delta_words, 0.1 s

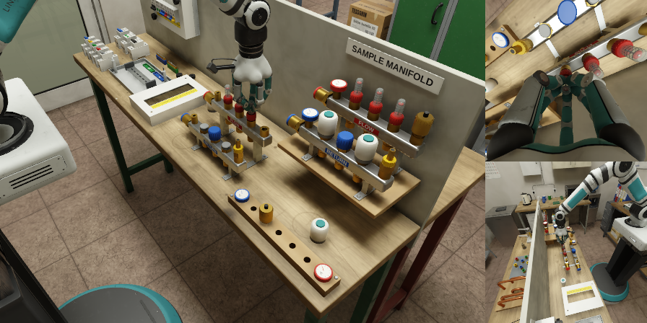R 13 580 862, 0 100 0, 72 0 69, 10, tips 0 -14 145, 12 -4 146, 8 10 146, -6 12 146, -14 -4 146. Base. Camera 768, -1 68 74, 100 2 0

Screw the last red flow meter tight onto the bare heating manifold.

R up 1 near 2 cw 27 close 10t500509495i488505493m490491492r504484491l515502492 B500500500
